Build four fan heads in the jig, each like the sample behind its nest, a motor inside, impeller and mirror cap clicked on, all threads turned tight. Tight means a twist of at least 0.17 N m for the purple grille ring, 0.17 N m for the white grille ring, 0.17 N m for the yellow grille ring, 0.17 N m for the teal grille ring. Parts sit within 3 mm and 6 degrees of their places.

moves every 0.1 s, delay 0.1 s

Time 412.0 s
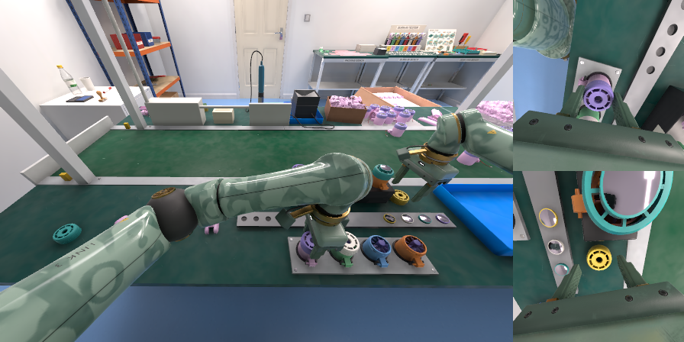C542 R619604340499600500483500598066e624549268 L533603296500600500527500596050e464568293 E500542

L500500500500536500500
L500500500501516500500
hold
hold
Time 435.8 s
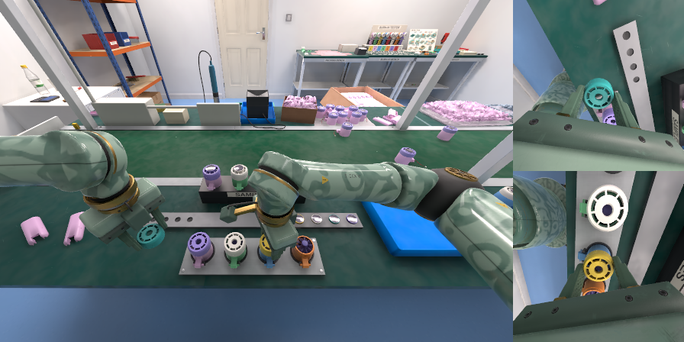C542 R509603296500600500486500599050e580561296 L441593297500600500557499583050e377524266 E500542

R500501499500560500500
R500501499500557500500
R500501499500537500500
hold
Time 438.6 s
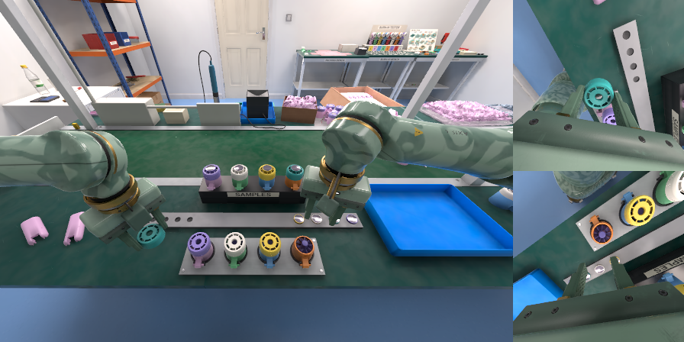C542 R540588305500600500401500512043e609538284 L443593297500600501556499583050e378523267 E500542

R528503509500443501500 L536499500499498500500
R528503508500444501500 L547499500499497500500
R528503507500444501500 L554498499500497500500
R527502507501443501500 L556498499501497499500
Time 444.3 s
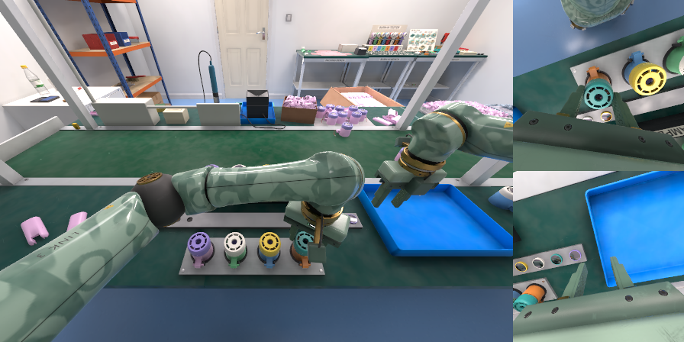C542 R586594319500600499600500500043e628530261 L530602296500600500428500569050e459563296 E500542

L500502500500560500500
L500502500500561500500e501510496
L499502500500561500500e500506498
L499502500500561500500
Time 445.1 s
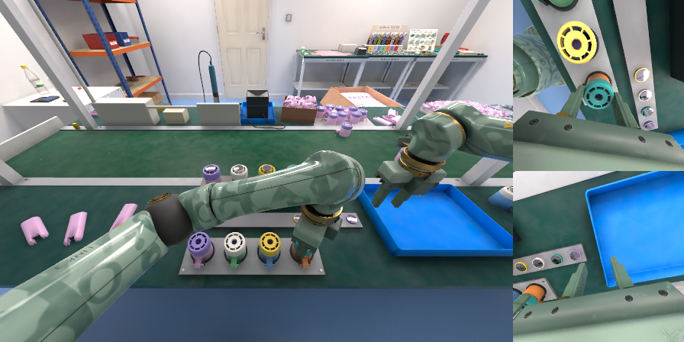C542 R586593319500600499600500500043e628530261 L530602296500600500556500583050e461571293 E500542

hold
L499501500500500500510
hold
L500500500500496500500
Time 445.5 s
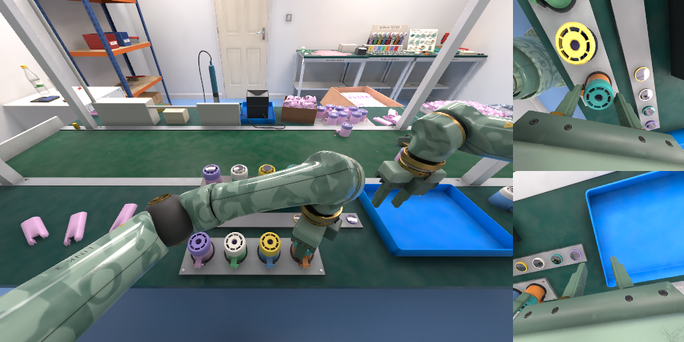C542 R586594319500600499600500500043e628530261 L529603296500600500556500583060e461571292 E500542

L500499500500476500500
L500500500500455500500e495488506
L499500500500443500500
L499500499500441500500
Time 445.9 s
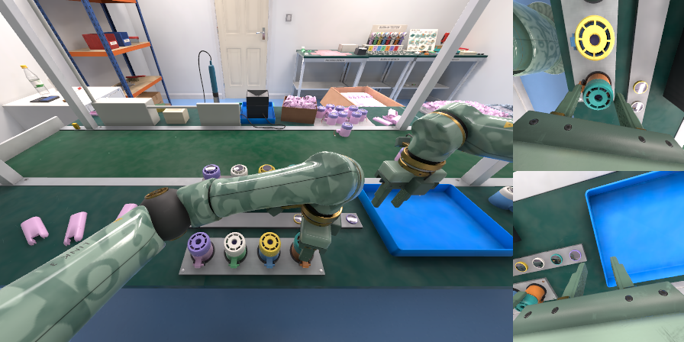C542 R586593319500600499600500500043e628530261 L529603296500600500505500600060e459566295 E500542

L500499499500440500500e496481507
L500499499500441500500
L500499500500441500500
L499499500500440500500
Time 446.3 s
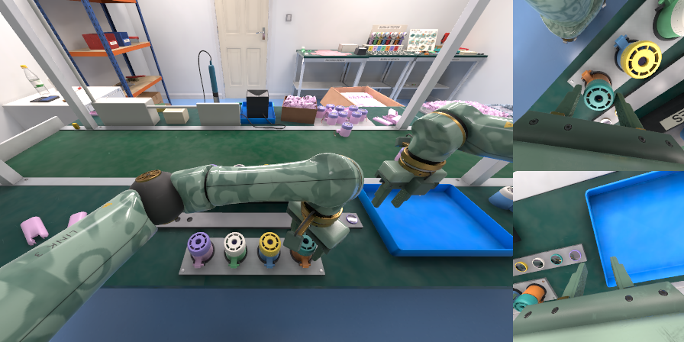C542 R586593319500600499600500500043e628530261 L530603296500600500428500570060e458557297 E500542

L499499500500440500500e498482504
L500499499500441500500
L500500499500441500500
L500500499500440500500
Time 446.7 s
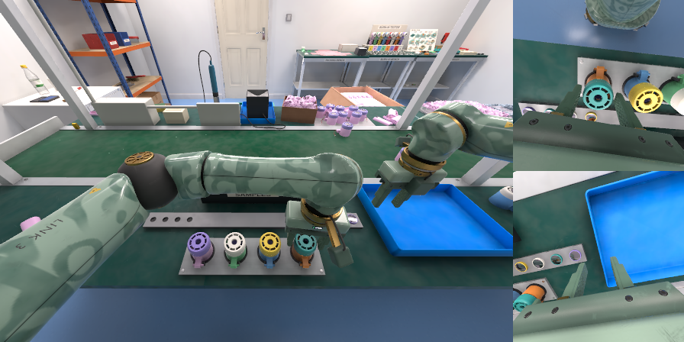C542 R586593319500600499600500500043e628530261 L529603296500600501400500491060e457549299 E500542

L500499499500441500500
L500499499500441500500
L499499499500440500500
L499500499499441500500
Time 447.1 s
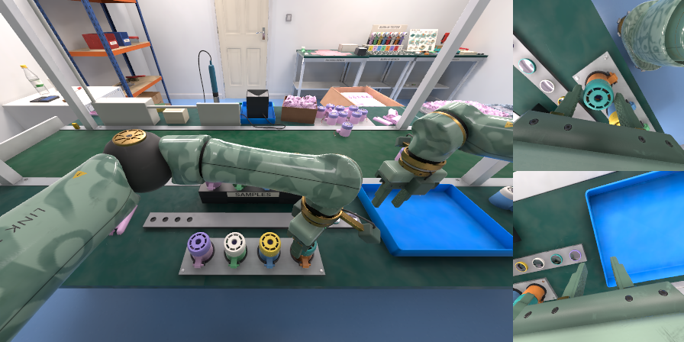C542 R586593319500600499600500500043e628530261 L529603296500600500451500413060e458540299 E500542

L500500500499440500500e502482498
L500500500500440500500
L500499499500440500500
L499499499500441500500
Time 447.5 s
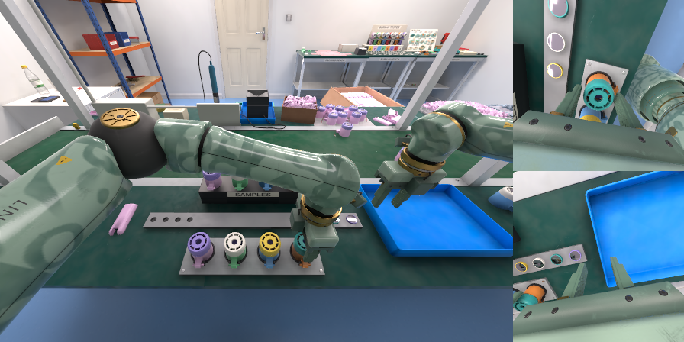C542 R586594319500600499600500500043e628530261 L530603296500600500534500406060e459532298 E500542

L499499500500440500500
L500499499500440500500
L500499499500440500500
L500500499500440500500
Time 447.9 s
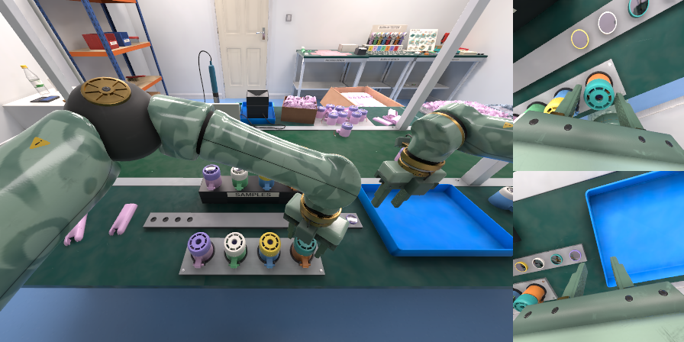C542 R586594319500600499600500500043e628530261 L529603296500600500589500454060e461522296 E500542

L500500499499440500500
L500499500500440500500e506485493
L499499500500441500500
L499500499500441500500
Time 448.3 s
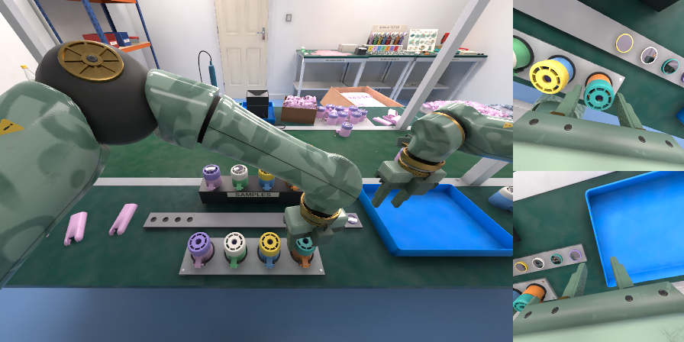C542 R586594319500600499600500500043e628530261 L529603296500600500588500547060e465515292 E500542

L500499499500440500500
L500499499500445501500
L500499500500464500500
L500499500500486500494
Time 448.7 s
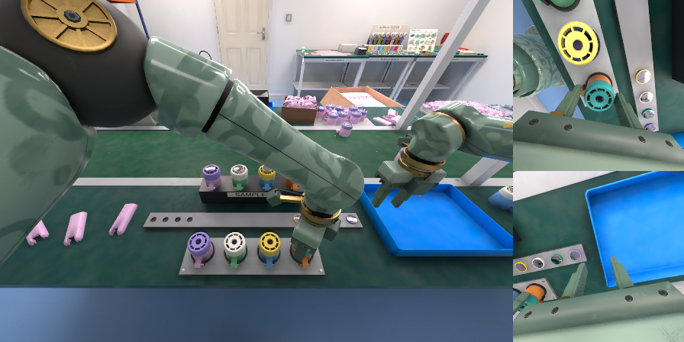C542 R586594319500600499600500500043e628530261 L530603296500600500542500591058e469508287 E500542

hold
L500500500500501500494
hold
L500500499500500500494
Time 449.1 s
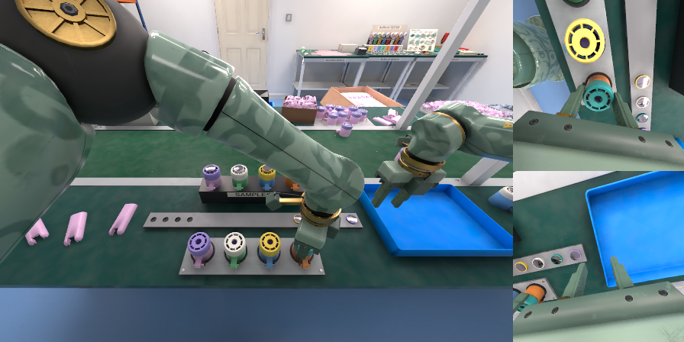C542 R586594319500600499600500500043e628530261 L530603296500600500542500591050e470508287 E500542

hold
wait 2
L499501500
L499503500500504500500
L500503500500524500500
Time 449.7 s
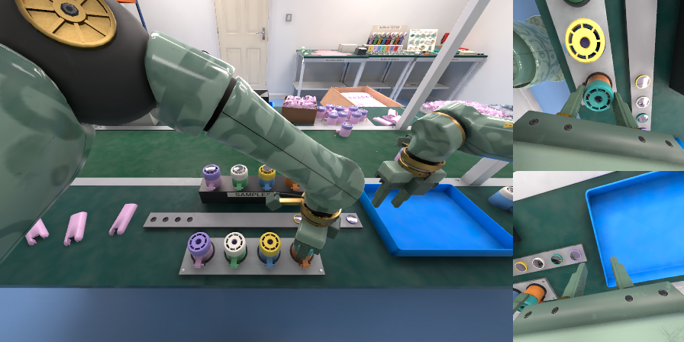C542 R586594319500600499600500500043e628530261 L530603296500600500542500591050e469508287 E500542

L500503499500546499500
L499503499500558499500
L499503499500560499500
L499503499500561500500
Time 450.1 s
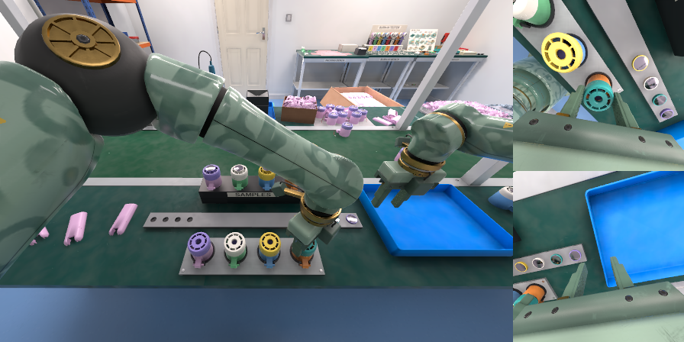C542 R586594319500600499600500500043e628530261 L530603296500600500588500548050e464516293 E500542

L499503499500561500500
L499503499500561500500
L499502499499561500500
L499502499499561500500
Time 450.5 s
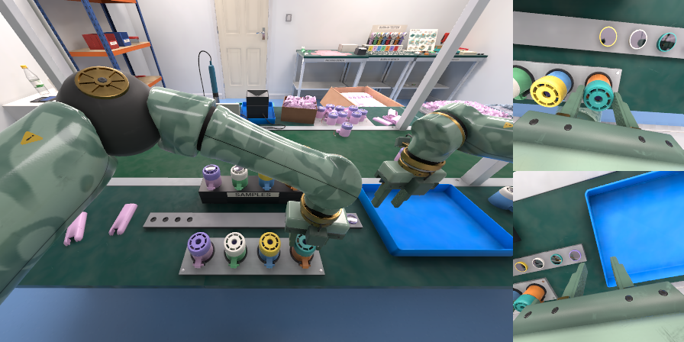C542 R586594319500600499600500500043e628530261 L530603296500600500593500464050e461526297 E500542

L499502500500560500500
L499502500500560500500
L499502500500561500500
L499502500500561500500
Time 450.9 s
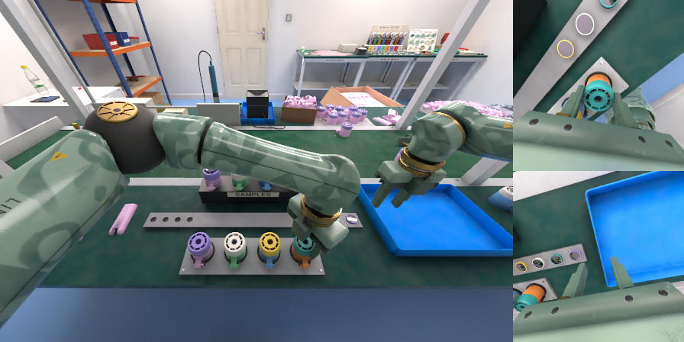C542 R586594319500600499600500500043e628530261 L530603296500600500535500406050e458535299 E500542

L499502500500561500500
L499502500500560500500
L499502500500560500500
L499501500500560500500
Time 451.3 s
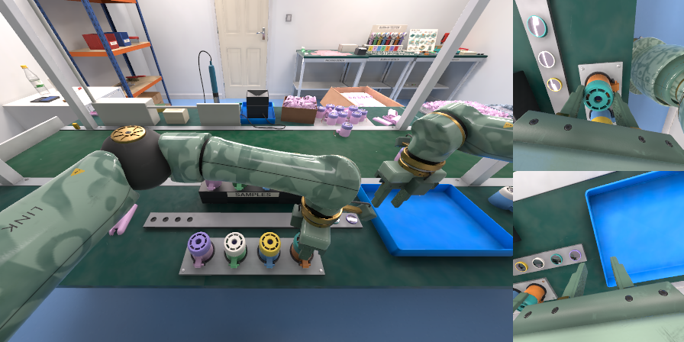C542 R586594319500600499600500500043e628530261 L530603296500600500451500413050e457544299 E500542

L499501501500561500500
L499501501500561500500
L499501501501560500500
L499501501501560500500
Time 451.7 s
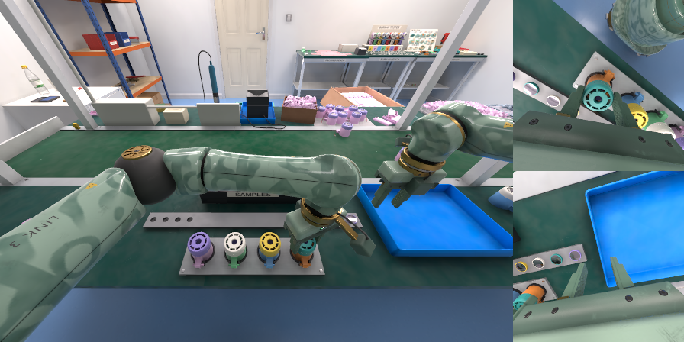C542 R586594319500600499600500500043e628530261 L530603296500600500402500480050e457552299 E500542

L500501501501561500500e501524496
L500501501500561500500
L500501501500560500500
L500501501501560500500
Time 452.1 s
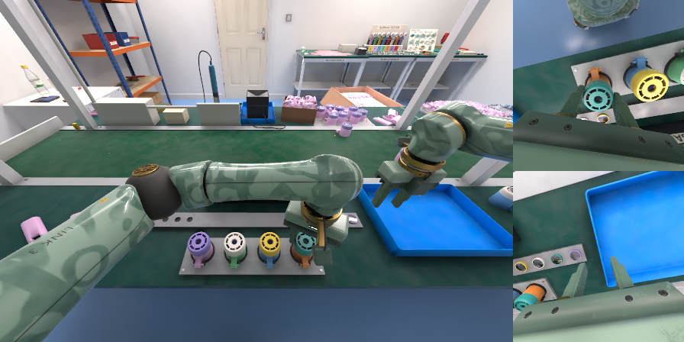C542 R586593319500600499600500500043e628530261 L530603296500600500421500561050e458560297 E500542

L500501501501561499500e503523492
L500500501501560499500
L500500501500560499500e503515494
L500500501501560500500
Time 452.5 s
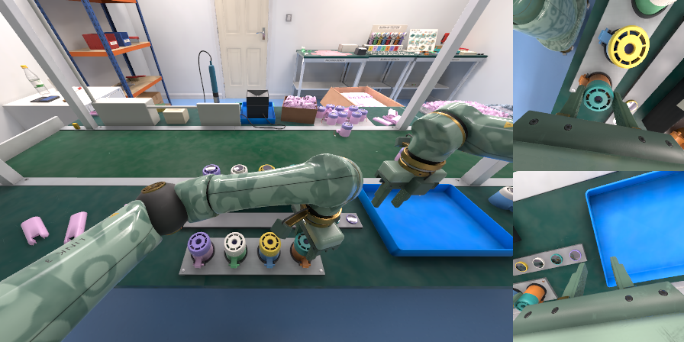C542 R586594319500600499600500500043e628530261 L530604296500600500494500600050e459567294 E500542

L500500500501557500500
L500500500501537500500
L500500500500516499500
hold
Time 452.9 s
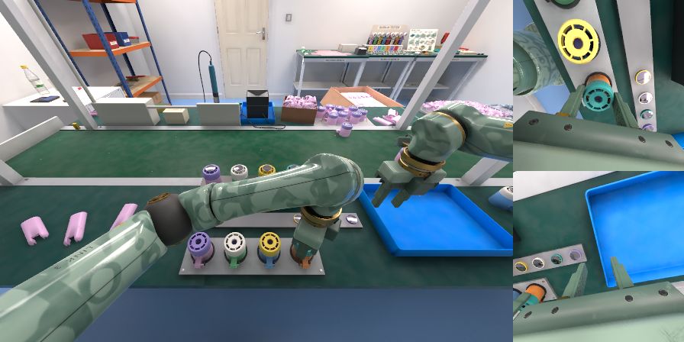C542 R586594319500600499600500500043e628530261 L530604296500600500555500584050e461571292 E500542

L500500500500501500500
L500500500501501500510
hold
L499500500500500500500
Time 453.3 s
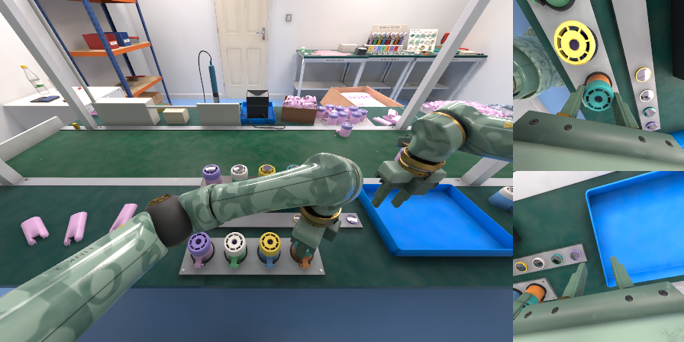C542 R586594319500600499600500500043e628530261 L530604296501600500556500583060e461571292 E500542

hold
L500498499
L500490499
R498500500 L500479499
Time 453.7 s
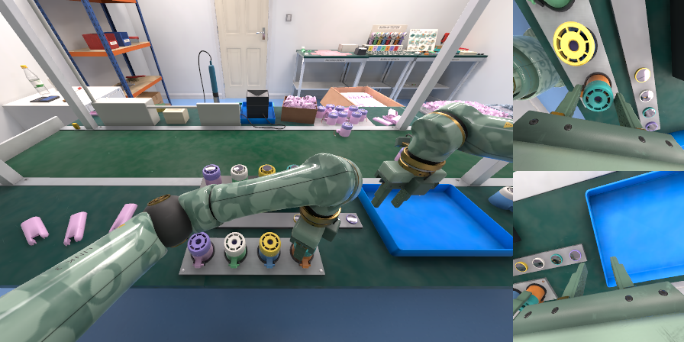C542 R586594319500600499600500500043e628530261 L530603296500600500556500583060e460570293 E500542

R490502499 L497466500
R479505499 L492459500500499500500
R464510499 L476466499500494500500
R453513500 L460480499500490500500
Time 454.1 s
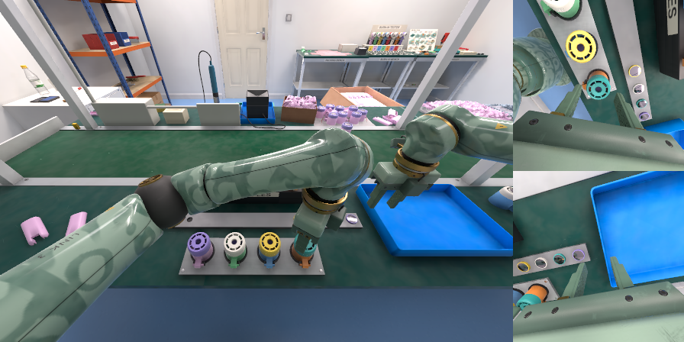C542 R580595319500600499600500500043e625530266 L527589296501600500555499584060e456556298 E500542

R449515500 L449493500499487500500
R452515499 L445500499499486501500e446497504
R466516499 L443503499499486501500e444501499
R482516499 L443504499500486501500
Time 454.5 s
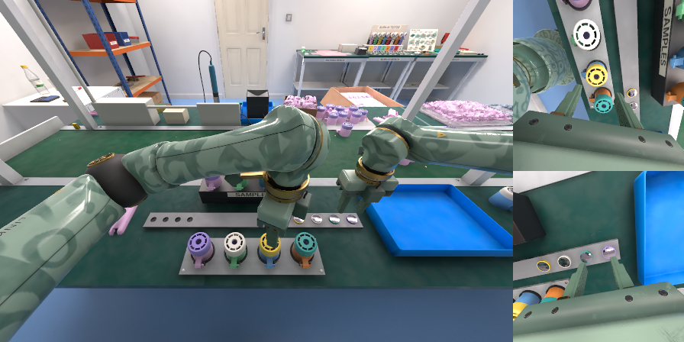C542 R561602319500600499600500500043e616533277 L507586296501600500538499592060e434554300 E500542

R493510499 L443503499500486501500
R498504499 L444504499499486501500
L444504499499486500500
L444504499500486500500
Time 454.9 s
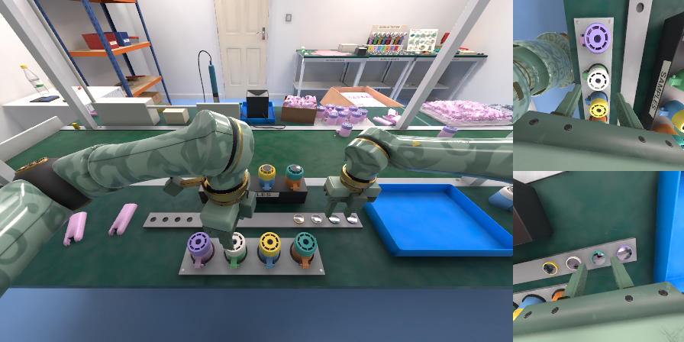C542 R558605319500600499600500500043e615534278 L483588296501600500519500598060e410553294 E500542

L444503499500486501500e447503471
L443504499499485501500
L443504500499485501500
L443504500500486501500
